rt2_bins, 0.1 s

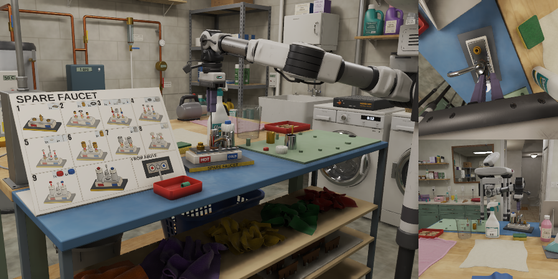R 704 385 1049, 0 0 -100, 99 -15 0, 11. Base. Camera -339 1082 1208, 82 -54 -21, -55 -84 1

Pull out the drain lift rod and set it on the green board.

0 132 115 132 128 128 128 255 128 128 128
